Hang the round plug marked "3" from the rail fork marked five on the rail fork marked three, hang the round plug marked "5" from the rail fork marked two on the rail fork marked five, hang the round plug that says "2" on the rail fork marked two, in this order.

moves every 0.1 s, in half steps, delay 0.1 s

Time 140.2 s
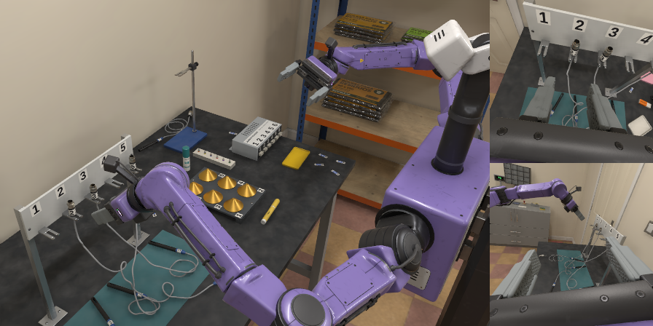C537 R540653537436507424427464558094e659649584 L434681443433564538550500587046e529669366

hold
hold
hold
hold
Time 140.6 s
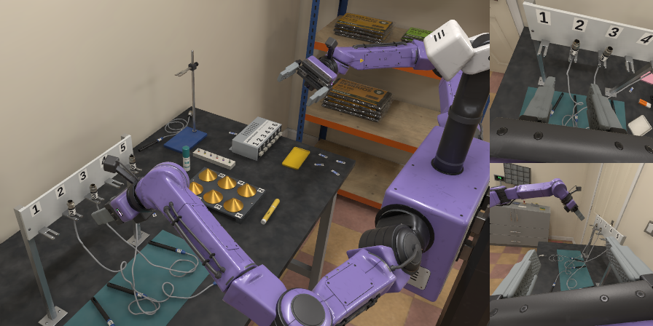C537 R540653537436507424427464558094e659649584 L434681443433564538550500587046e529669366

hold
hold
hold
hold
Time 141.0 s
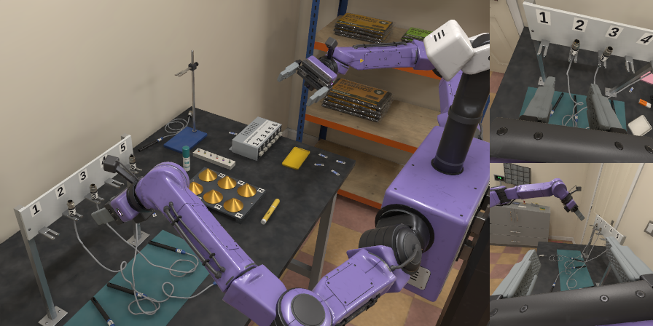C537 R540653537436507424427464558094e659649584 L434681443433564538550500587046e529669366

done
